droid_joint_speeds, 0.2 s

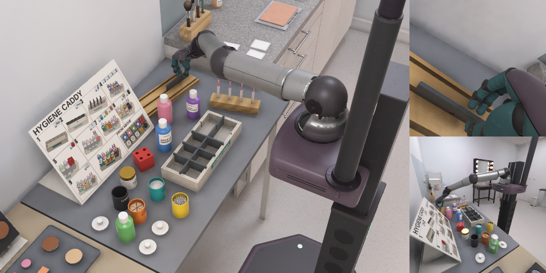R joints 13 99 -64 38 112 41 -61, 724 -333 51, 2 0 -100, 98 -20 2, 15, tips 15 32 125, 24 62 125, 6 62 125, -10 40 66, -21 39 60. Torso joints 816. Base. Camera -170 1067 1357, 35 -61 -71, -87 -49 0

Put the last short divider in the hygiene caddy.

[0.03, 0.04, 0.02, -0.06, -0.01, -0.03, 0.00, 0.85, 0.000, 0.000, 0.000, 0.000, 0.000, 0.000, 0.000, 0.000, 0.000, 0.000, 0.000, 0.000, 0.000, 0.000, 0.000, 0.000, 0.000, 0.000, 0.00]
